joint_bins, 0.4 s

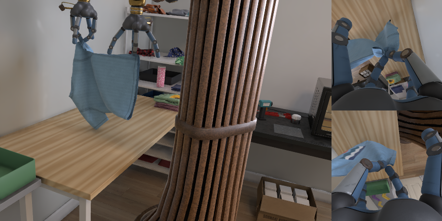R joints -12 77 -99 116 74 -88 -26, 265 237 1234, 0 0 -100, -92 40 0, 0, tips 0 -12 178, 115 0 177, 1 6 174, -116 0 177. L joints 83 76 -97 128 74 -93 -84, 495 406 1266, 0 0 -100, 62 78 0, 0, tips 0 11 177, 116 0 177, 0 -7 174, -128 0 172. Torso joints 678. Base. Camera -981 888 1427, 78 -54 -32, -54 -83 9

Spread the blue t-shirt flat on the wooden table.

147 127 119 136 122 133 119 0 128 128 128 128 128 128 128 128 128 128 128 128 109 122 126 119 122 129 138 0 128 128 128 128 128 128 128 128 128 128 128 128 128 128 128 128
